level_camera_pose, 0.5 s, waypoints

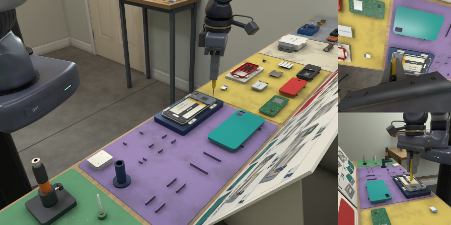R 119 345 711, 0 100 -1, -25 -1 -97, 11. Base. Camera 449, -1 55 83, 100 1 0
R530586428500600499475499403011 B500500500

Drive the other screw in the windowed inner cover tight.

R529587428500600500476500403000
